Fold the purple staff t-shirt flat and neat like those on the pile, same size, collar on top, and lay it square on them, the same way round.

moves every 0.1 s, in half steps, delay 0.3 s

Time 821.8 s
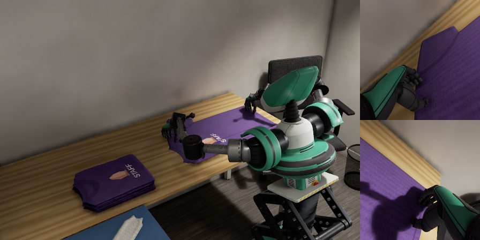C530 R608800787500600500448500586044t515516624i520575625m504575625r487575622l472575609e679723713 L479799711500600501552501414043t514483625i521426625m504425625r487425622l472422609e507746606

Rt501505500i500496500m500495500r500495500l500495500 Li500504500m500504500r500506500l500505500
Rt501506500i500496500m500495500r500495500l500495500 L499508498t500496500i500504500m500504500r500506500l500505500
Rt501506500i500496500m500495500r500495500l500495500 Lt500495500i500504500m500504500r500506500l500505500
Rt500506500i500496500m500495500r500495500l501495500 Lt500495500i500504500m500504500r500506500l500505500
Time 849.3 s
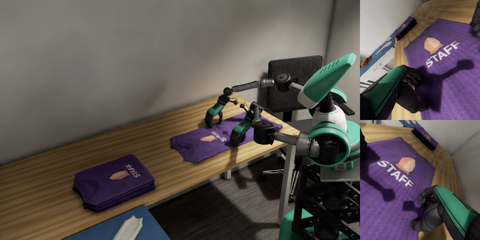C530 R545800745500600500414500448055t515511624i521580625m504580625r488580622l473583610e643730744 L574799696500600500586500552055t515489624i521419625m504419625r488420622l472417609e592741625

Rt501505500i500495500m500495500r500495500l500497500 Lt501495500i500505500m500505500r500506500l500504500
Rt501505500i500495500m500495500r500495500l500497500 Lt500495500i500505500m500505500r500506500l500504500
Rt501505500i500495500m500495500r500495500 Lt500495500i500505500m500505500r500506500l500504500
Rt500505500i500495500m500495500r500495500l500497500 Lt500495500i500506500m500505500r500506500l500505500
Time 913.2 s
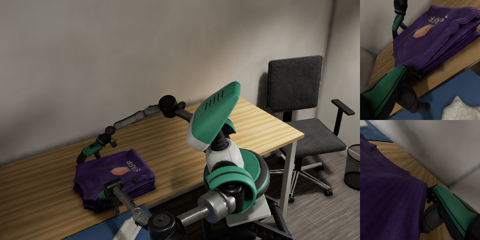C530 R372793636481598490416479451071t515504624i518590625m504589625r487590622l472592608e478725669 L416791558503600496553495415068t515496625i521411625m504415626r488411622l473408608e477739473

R501492495501494495500i507497501 L500490504m500487499
R501490495503496493500i507497501 L500486504
R503490493503496493500i507498500 L499486503
R502488492505496492500i505499500 L499486503
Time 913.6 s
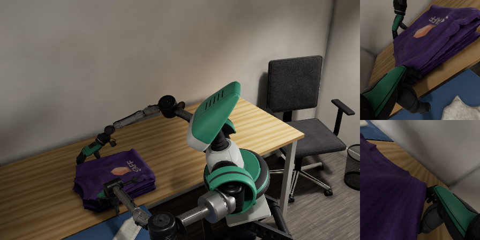C530 R372792636483598491415481450070t515504624i520588625m504589625r487590622l472592608e478725668 L416791558503600496553495415069t515496625i521411625m504412625r487410622l473408608e477738473

R502486492505496492500i504500500 L501486502r500500499
R501482490505496490500 L501486502m500493500r500501499
R502482492505496490500i503501500 L500488500m500497500r500502500
R501484495505498490500i501501500 L500490500m499500500
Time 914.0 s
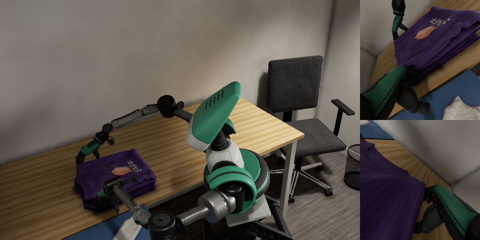C530 R371791636488599493415486449069t515504624i524587626m504589625r487590622l472592608e476723666 L416788558503600496552495415072t515496625i521411625m504407625r488408622l473408608e477738473

R501488497507498491500i500502500 L499492498m500502500
R501490497i499502500 L500494500m500506501
R502494496i496502499 L500496500m500507501
R504498495502500499500i495501499 L499498503m500506500
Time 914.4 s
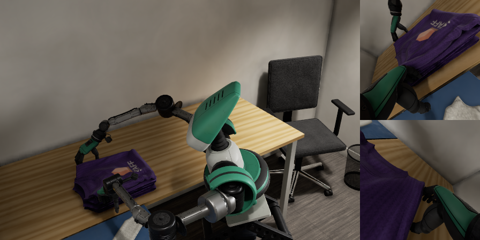C530 R372788635495600497415494448069t515504624i527588626m504589625r487590622l472592608e474721663 L416786558503600496552495415074t515496625i521411625m504403625r488410621l473408608e477737473

R506500494i496500500 L499498505
R507498491 L497498507
R507498491 L497498507
R505498490 L497498507
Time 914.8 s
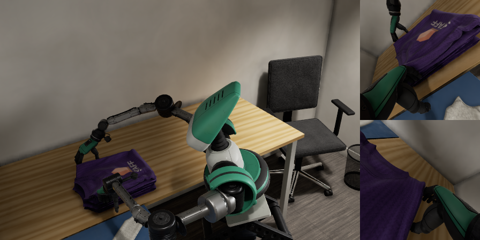C530 R372787634497600499415497447070t515504624i522589625m504589625r487590622l472592608e474720661 L415786559503600496552495415070t515496625i521411625m504410625r488410622l473408608e477737473

R505500490 L495500508
R507500489 L495500508
R508500490501500497500 L495500508
R508498490 L497498507
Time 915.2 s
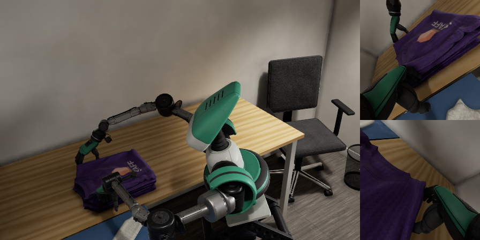C530 R373787632497600499415497447070t515504624i521589626m504589625r487590622l472592608e474719661 L415785560503600495552495415070t515496625i521411625m504411625r488410622l473408608e476737474

R507500489 L495498508
R507500489t503500500e503502505 L495500508i500498500m500498501
R507500489t505500500e502506508 L496500509i500497500m500497501
R505500490t507500501 L496500509i500495500m500495501
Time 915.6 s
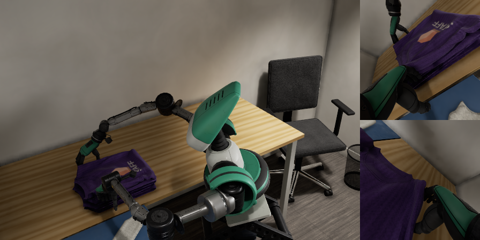C530 R375786631498600499415498447070t512504624i521589626m504589625r487590622l472592608e474717661 L414785561503600495552495415068t515496625i521413626m504413625r488410622l473408608e475737476

R505502492t506501500
R502502496 L498502504i500495499m501495500
Rt504501500 L498502504i500495499m501495500
hold
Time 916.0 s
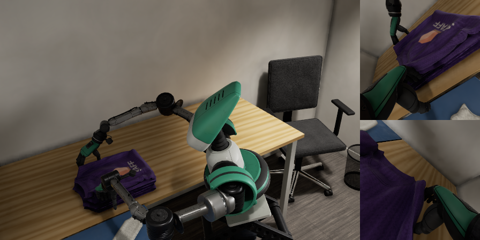C530 R376786628498600499415498447071t514504624i521589626m504589625r487590622l472592608e475718662 L413785562503600496552495415068t515496625i521413626m504413626r488410622l473408608e475737477

Rt502501501 Li500495500
Li500495500m500496500
hold
Rt501501500
